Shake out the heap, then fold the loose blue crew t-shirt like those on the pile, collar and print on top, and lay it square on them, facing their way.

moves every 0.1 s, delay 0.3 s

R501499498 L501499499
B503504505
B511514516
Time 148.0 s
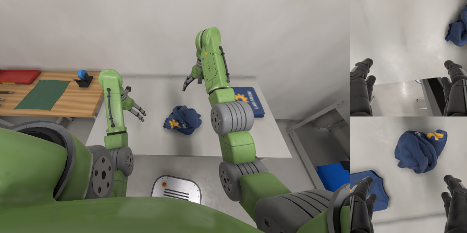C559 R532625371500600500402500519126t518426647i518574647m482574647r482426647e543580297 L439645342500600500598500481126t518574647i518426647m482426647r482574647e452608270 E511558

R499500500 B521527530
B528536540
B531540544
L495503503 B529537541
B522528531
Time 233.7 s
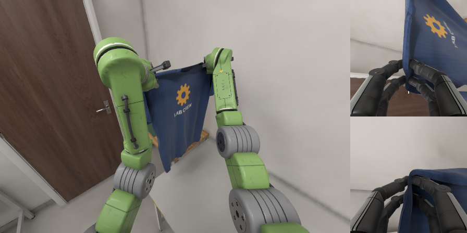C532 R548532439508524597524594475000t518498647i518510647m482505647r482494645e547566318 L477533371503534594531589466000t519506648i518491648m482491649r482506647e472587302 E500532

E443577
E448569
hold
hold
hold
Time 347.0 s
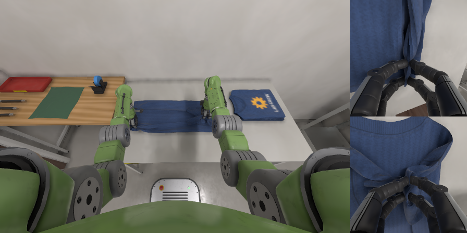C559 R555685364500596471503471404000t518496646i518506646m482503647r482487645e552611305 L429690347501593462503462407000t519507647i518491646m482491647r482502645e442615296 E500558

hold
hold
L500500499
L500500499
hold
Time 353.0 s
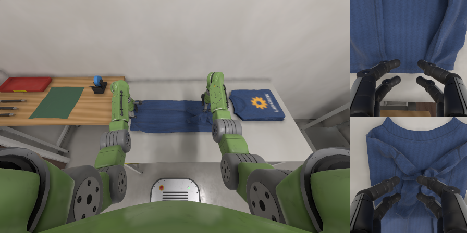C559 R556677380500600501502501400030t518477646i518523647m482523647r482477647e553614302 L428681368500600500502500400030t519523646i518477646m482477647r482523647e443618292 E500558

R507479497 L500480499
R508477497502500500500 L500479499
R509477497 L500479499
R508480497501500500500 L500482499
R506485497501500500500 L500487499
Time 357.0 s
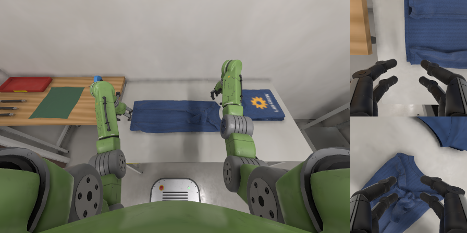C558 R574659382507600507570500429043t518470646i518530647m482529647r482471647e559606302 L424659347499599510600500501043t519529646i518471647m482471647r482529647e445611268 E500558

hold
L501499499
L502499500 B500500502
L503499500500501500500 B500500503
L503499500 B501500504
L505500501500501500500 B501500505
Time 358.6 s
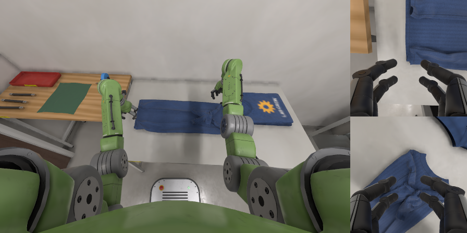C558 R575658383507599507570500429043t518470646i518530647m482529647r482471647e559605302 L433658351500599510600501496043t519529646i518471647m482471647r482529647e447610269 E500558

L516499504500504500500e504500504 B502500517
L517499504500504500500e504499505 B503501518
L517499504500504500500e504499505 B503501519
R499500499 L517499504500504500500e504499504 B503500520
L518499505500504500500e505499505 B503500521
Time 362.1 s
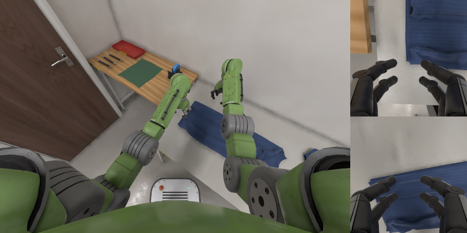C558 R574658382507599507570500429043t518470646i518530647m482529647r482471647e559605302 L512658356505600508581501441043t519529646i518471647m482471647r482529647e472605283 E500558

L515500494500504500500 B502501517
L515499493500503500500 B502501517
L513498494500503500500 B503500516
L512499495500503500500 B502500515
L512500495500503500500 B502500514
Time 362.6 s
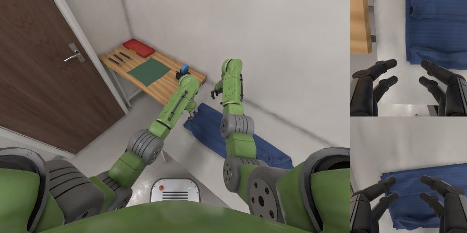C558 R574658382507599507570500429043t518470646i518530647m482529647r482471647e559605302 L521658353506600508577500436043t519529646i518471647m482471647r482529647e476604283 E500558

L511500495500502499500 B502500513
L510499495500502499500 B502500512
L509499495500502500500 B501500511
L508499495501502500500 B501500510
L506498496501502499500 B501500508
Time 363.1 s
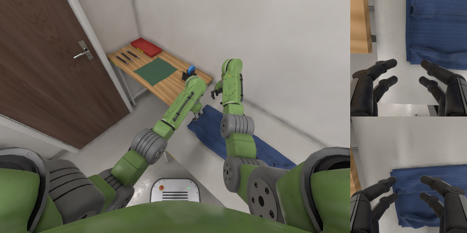C559 R574658382507599507570500429043t518470646i518530647m482529647r482471647e559605302 L528658351507600507574500432043t519529646i518471647m482471647r482529647e479603283 E500558

L505499497 B501501507
L504499497500501500500 B501501506
L503499497 B501500505
L502499498500501500500 B501500504
L502500498 B500500503
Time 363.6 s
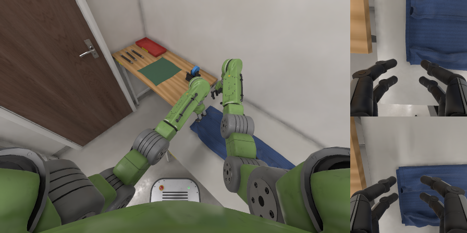C558 R574658382507599507570500429043t518470646i518530647m482529647r482471647e559605302 L531657350507599508572501430043t519529646i518471647m482471647r482529647e481603283 E500558

hold
hold
hold
hold
hold
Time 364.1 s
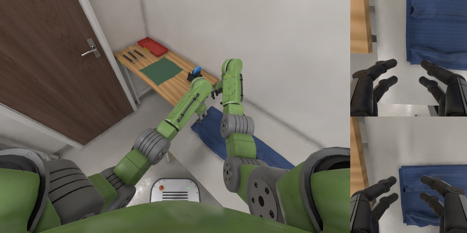C559 R574658382507599507570500429043t518470646i518530647m482529647r482471647e559605302 L532658349507599508571501430043t519529646i518471647m482471647r482529647e482603283 E500558

R499501499 L499502499
R499508499e500508501 L499508499e501508501
R499516498e500517501 L499516499e501517501
R499523498e500522501 L499523499e500523501
R499525499e500523502 L499525499e500523501
R499524499e500523502 L499524499e500523501
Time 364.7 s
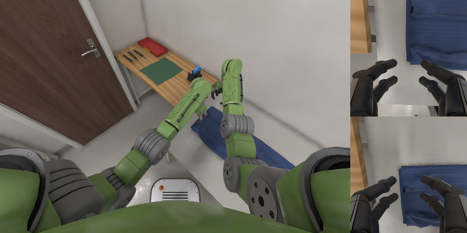C558 R574659382507599507570500429043t518470646i518530647m482529647r482471647e559606302 L532658349507599508571501430043t519529646i518471647m482471647r482529647e482605283 E500558

R499518499e500521502 L499519499e501521501
R499510499e500515502 L499510499e501515502
hold
hold
hold
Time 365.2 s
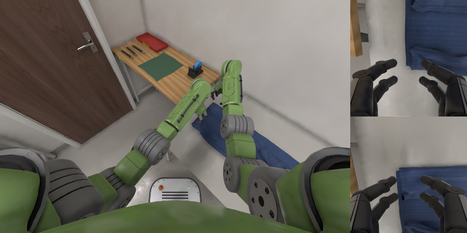C559 R574659382507600507570500429043t518470646i518530647m482529647r482471647e559605302 L532659349507599508571501430043t519529646i518471647m482471647r482529647e481604283 E500558

hold
hold
R499503500 L500504499
R498507500499500501500 L500508498499500501500
R496512501 L501512498
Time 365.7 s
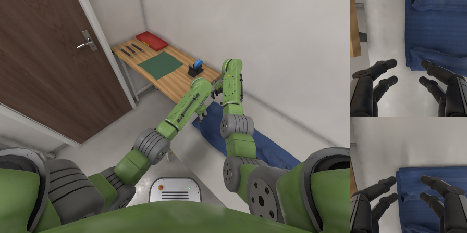C558 R574658382507599507570500429043t518470646i518530647m482529647r482471647e559605302 L532658349507599508571501430043t519529646i518471647m482471647r482529647e482603283 E500558

R496515503499499501500 L502515498499500501500
R496517504499499501500 L502518498498500501500
R496516503499499502500 L502518498498499501500
R495516503499499502500 L501518498499499501500
R496516503499499501500 L501517497499500501500
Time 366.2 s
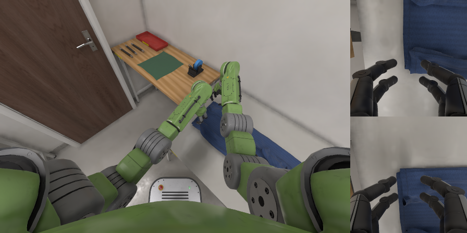C558 R573665384506600505571499429043t518470646i518530647m482529647r482471647e559605304 L534665349505600505571500430043t519529646i518471647m482471647r482529647e483605284 E500558

R496513502499500501500 L501514498499500501500
R497508501 L501510499499500501500
R498504500
hold
hold
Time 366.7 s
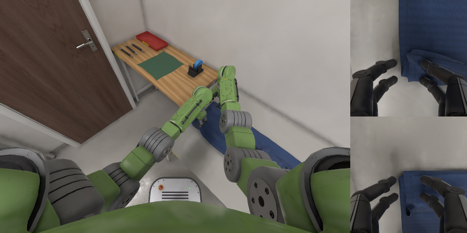C559 R571673386503600502571500430043t518470646i518530647m482529647r482471647e559605308 L535673348502600502572500430043t519529646i518471647m482471647r482529647e485606286 E500558

hold
hold
L499500499
R499499499
R498499499 L498500499
hold
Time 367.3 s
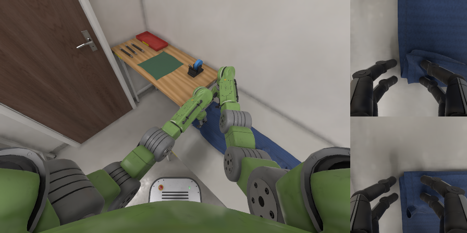C558 R571673386503600503571500430043t518470646i518530647m482529647r482471647e559606308 L535673348502600502572500430043t519529646i518471647m482471647r482529647e485606286 E500558

hold
hold
L499500499
R500501499 L499502499
R500503499 L499503499
R499503499 L499503499
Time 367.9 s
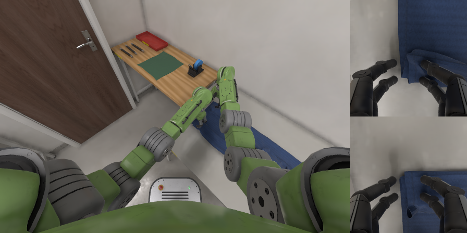C559 R571674386503600503571500430043t518470646i518530647m482529647r482471647e559606308 L534674348502600502572500430043t519529646i518471647m482471647r482529647e485606286 E500558

R499502499 L499503499r500501500
R499502499 L500504499
R500503498 L500504499
R499499499 L499499499
R499497499 Lr500502501
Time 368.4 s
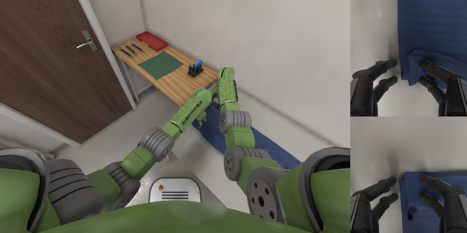C559 R571675386503600503571500430043t518470646i518530647m482529647r482471647e559606308 L534675348502600502572500430043t519529646i518471647m482471647r482529646e485607286 E500558

hold
Lr500502501
hold
hold
hold
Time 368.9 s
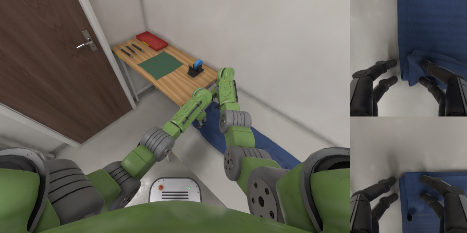C559 R571675386503600503571500430043t518470646i518529646m482529647r482471647e559606308 L535675349502600502572500430043t519529646i518471647m482471647r482529646e485607286 E500558

R500500499 L499501499
R500502499 L499502499
R499502499 Lr500503501
R499502499
L499502499
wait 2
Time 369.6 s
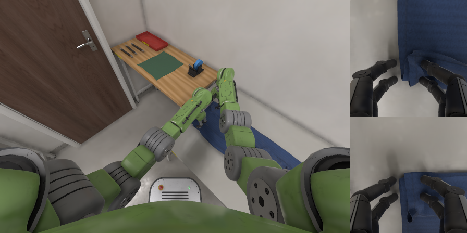C558 R571676386503600503571500430043t518470646i518530646m482529646r482471647e559606308 L535675349503600502572500430043t519529646i518471647m482471647r482529647e485607287 E500558

Rt500505500i500495500m500496500r500506500 L499502498t500496500i500505500m500505500r500496500
R500501498 L500503498r500495500
R500501497t500505500i500495500m500496500r500506500 L500503498t500496500i500505500m500506500r500495500
R500501497t500505500i500495500m500496500r500506500 L499503498t500496500i500505500m500506500r500496500
R500502498t500505500i500495500m500496500r500506500 L499503498t500496500i500505500m500505500r500496500
R500502498t500505500i500495500m500496500r500506500 L499503498t500496500i500505500m500506499
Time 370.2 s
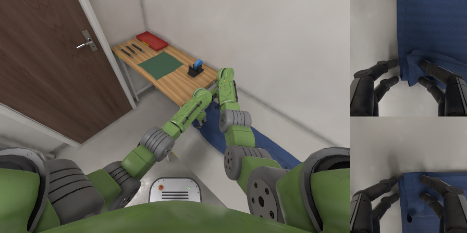C558 R571676386503600502571500430037t518474646i518527647m482528646r482475647e559606309 L535675349503600502572500430037t519526646i518474647m482474647r482527646e486607287 E500558

R500502498t500505500i500495500m500496501r500506500 L499503498t500496500i500505500m500506500r500496501
R500502498t500505500i500495500m500496501r500506500 L499504498t500496500i500505500m500505500
R500502498t500505500i500495500m500496500r500506499 L500504498t500496500i500505500m500505500r500496501
R500502498t500505500i500495500m500495500r500506500 Lt500496500i500505500m500505500r500496500
R500503498t500505500i500495500m500495500r500506500 L499503499t500496500i500505500m500505500r500496501
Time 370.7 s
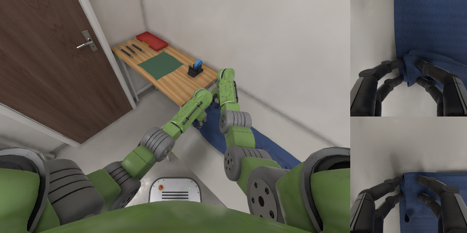C558 R572676386503600503571500430022t518482646i518520647m482523646r482484647e559607308 L536676348503600502572499430023t519520646i518482647m482483647r482523646e486607287 E500558

R500502498t500505500i500495500m500495500r500505500 L499503498t500496500i500505500m500505500
R500502498t500505500i500494500m500495500r500506500 Lt500495500i500505500m500506500r500496501
R500503498t500505500i500494500m500495500r500506500 Lt500495500i500505500m500506499r500496500
Rt500505500i500494499m500495500r500506499 Lt500495500i500505500m500507499r500495500
Rt500505500i500493499m500495500r500507499 Lt500495500i500506500m500507499r500501500
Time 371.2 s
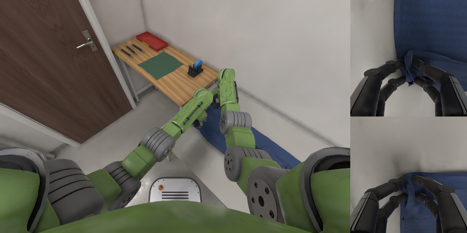C558 R573676386503600503571500430008t518490647i518514647m482519647r482491647e560607308 L536675348503600502572499430010t519514647i518488647m482488647r482519646e486607286 E500558

R499502499t500506500i500493499m500494500 Lt500495500i500506499r500501500
Rt500506499m500499499 Lt500494499i500508499m500507499
Rt500507497i500491496m500492497r500509496 L499504499t500494498i500509496m500507497r500495499
R500503498t500519489i500472485m500474488r500526484 Lt500482491i500527485m500523487r500476491
Rt500529481i500459472m500461477r500539471 Lt500471482i500541470m500536473r500462479
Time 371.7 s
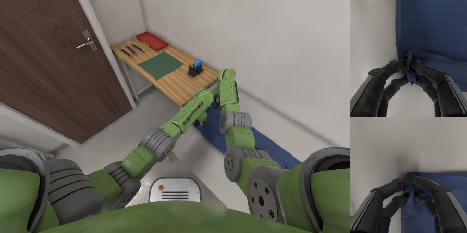C558 R573676385503600503571500430000t518495648i518511648m482516647r482496648e560607308 L536675348503600502572500430002t519510648i518492648m482495647r482519646e486607287 E500558

Rt500533476i500454465m500457471r500543464 Lt500467478i500545464m500540467r500458474
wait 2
R500501498t500532477r500542465 L499503498
R501496497i500455466 L500498497
R502490496 L501491495501500500500
R505481494501499499500 L503483493502500499500
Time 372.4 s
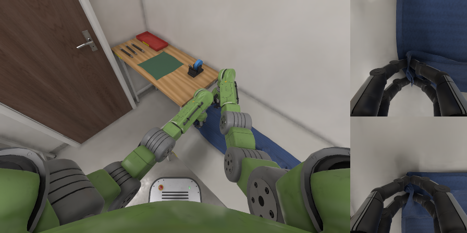C558 R573676385503600503571500430000t518496647i518510647m482514646r482498647e560607307 L536676348503600502572500430000t519508647i518493648m482497646r482515645e486607286 E500558

R507475492501499499500t501528480i500459469 L505476491502500498500
R508472491501500499500i500458469 L507474490
R509474490501500498500 L508475489502500499500
R510476488i500457468 L510477487502500498500
R512477487501500499500 L511478486502500498500
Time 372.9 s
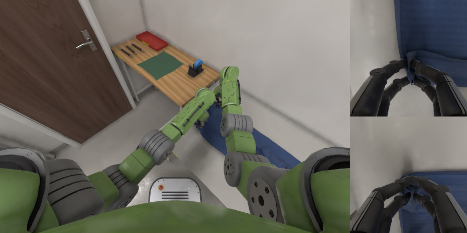C559 R575668382504600504572500431000t518500645i518508646m482514646r482498647e560607303 L538668344504600505572500430000t519508647i518493648m482497646r482514645e485605282 E500558

R513478485501500499500 L512479485502500498500
R514481484 L513480484502500498500
R512484486500500499500 L511484485501500498500
R509489490 L509489489501500498500
R504494494500500499500 L505495494
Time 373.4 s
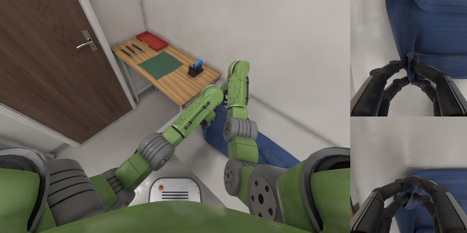C558 R582656376506600507572500431000t518499646i518508647m482514646r482498647e562606297 L544657338508599509572501430000t519508647i518493648m482497646r482514645e485602277 E500558

hold
L499499499
hold
hold
hold
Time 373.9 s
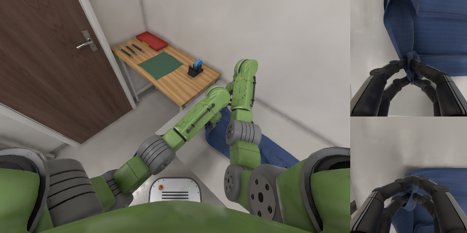C558 R585652373507599507572500431000t518499646i518508647m482514646r482498647e563605295 L548653335510599510572500430000t519508647i518493648m482497646r482514645e486601276 E500558

hold
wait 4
R496502502 L496503502
R492506506 L492506506499500501500
R488512510499500501500 L488511511498500502500
R485515513 L486514514498500502500
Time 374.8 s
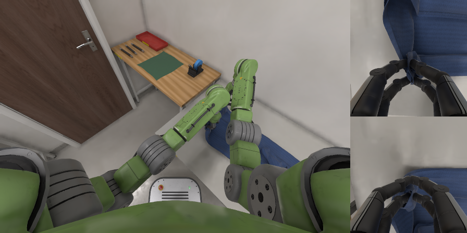C558 R585653374507599507572500431000t518499646i518508647m482514646r482498647e562605295 L547653335509599510572500430000t519508647i518493648m482497646r482514645e485601276 E500558

R485517514499501501500 L485518515498500502500
R485518512 L486518513498500502500
R486519511500500501500 L487518512498500502500
R487520510499500502500 L488519511498500502500
R488520509499500502500 L488521510498500502500
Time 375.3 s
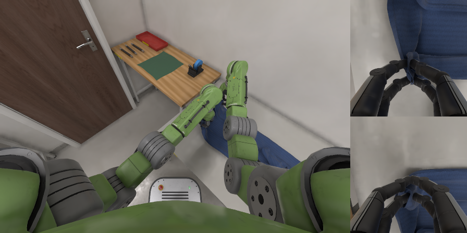C559 R578661380506600505571499430000t518499646i518508647m482514646r482498647e561606301 L541661342506600506572500430000t519508647i518493648m482497646r482514645e485602280 E500558

R488521508499500502500 L490520509498500502500
R491518507499500502500 L491517507
R494512504499500502500 L494513505499500501500
R497505501 L496506502
R498501499
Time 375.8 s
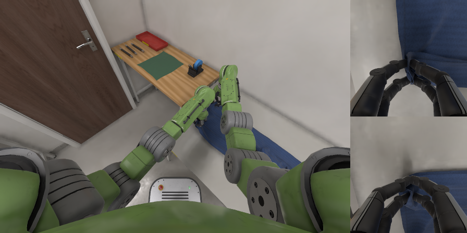C559 R572672385502600501572499430000t518499646i518508647m482514646r482498647e559605308 L535672347502600501572500430000t519508647i518493648m482497646r482514645e486604286 E500558

L499499498
hold
hold
hold
Rt500524483i500461472m500462476r500537470 Lt500472482i500540470m500535473r500464479
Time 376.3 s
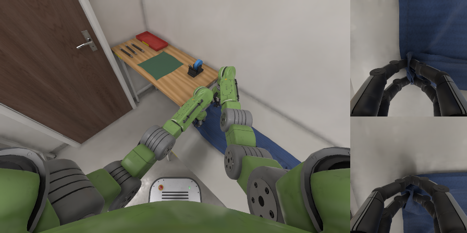C558 R571674386501600501572500430000t518499646i518508647m482514646r482498647e560605309 L535674348501600501571500430000t519508647i518493648m482497646r482514645e486604287 E500558

Rt500504495i500483489m500482491r500514489 Lt500491493i500518488m500513490r500483492
Rt500481500i500512499m500507500r500483499 Lt500514499i500488498m500483500r500507501
Rt500476501i500524501m500518501r500472500 Lt500522500i500476500m500472501r500517502
Rt500476502i500524502m500522502r500469501 Lt500524501i500472501m500471501r500521502
Rt500485501m500515501r500481501 Lt500513501i500482501m500482501r500514501
Rm500505500r500494500 Lt500503500i500494500m500494500r500505500
Rt500498500 Lr500500501
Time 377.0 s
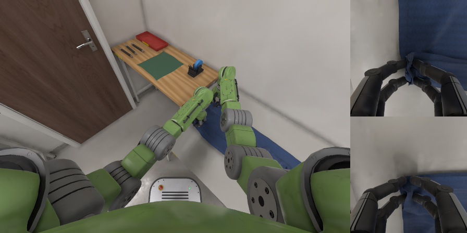C559 R572674386501600501572500430026t518479646i518521646m482523646r482480646e560605309 L535674348501600501572500430030t519525646i518479646m482479646r482523646e486604287 E500558

Rm500499500 Lt500496499i500507499m500507499r500493499
Rr500501500 Lt500491498i500515497m500515497r500485497
Lt500488497i500519495m500519495r500482495
Lt500503501i500494501m500495501r500506501
R499497499 L498497500
